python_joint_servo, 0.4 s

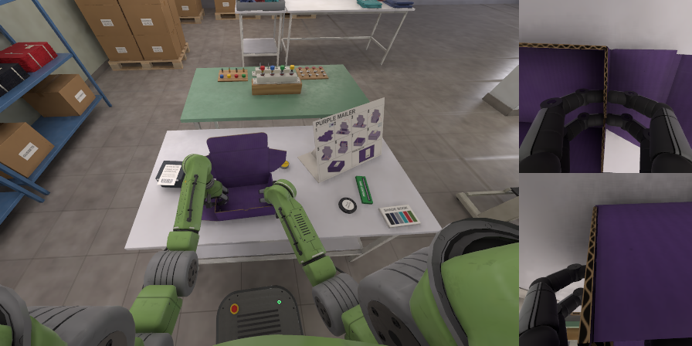R joints -14 -35 66 64 14 -79 -52, 525 -119 28, 50 -1 -87, 0 100 -1, 12, tips 18 -14 126, 18 14 128, -18 13 127, -18 -13 126. L joints -7 -9 61 49 48 -123 -40, 514 123 40, 2 -9 -100, 0 100 -9, 0, tips 18 8 129, 18 -6 129, -18 -7 130, -18 7 130. Torso joints 708. Base. Head -7 53. Camera 103 -9 766, 60 -7 -80, -12 -99 0
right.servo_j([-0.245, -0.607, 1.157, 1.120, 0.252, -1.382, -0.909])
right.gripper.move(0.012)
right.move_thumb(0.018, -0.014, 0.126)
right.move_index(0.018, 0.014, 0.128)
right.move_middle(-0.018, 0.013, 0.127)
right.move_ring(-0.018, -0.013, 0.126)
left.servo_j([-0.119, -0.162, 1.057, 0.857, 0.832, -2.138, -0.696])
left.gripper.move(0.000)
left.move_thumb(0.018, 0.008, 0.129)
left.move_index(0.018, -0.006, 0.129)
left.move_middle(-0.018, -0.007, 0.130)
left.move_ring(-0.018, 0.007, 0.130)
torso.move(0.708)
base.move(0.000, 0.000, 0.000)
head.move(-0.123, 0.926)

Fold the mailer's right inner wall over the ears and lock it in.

right.servo_j([-0.235, -0.608, 1.154, 1.123, 0.262, -1.373, -0.931])
right.gripper.move(0.000)
right.move_thumb(0.018, -0.008, 0.123)
right.move_index(0.018, -0.001, 0.118)
right.move_middle(-0.018, 0.000, 0.118)
right.move_ring(-0.018, 0.000, 0.118)
left.servo_j([-0.116, -0.154, 1.036, 0.849, 0.824, -2.122, -0.707])
left.move_thumb(0.018, -0.009, 0.116)
left.move_index(0.018, 0.019, 0.109)
left.move_middle(-0.018, 0.020, 0.108)
left.move_ring(-0.018, -0.020, 0.108)
